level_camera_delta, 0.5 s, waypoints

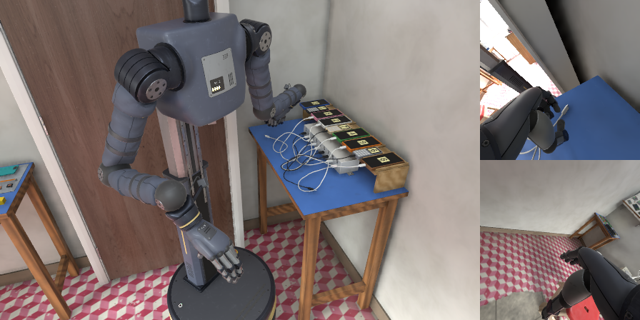R -88 661 548, 0 100 0, 88 0 -48, 96, tips 15 -12 123, 21 106 124, 4 106 125, -13 107 122, -28 104 102. L 139 769 1505, -5 98 17, 96 0 28, 6, tips 17 -32 106, 18 -63 108, 7 -43 74, -10 -41 66, -21 -39 60. Base. Camera 830, -3 54 84, 100 5 0

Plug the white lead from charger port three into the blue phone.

R500500500t500500500i500500500m500500500r500500500l500500500 L484535477488459503499t500500500i500500500m500500500r500500499l500499500 B500500500
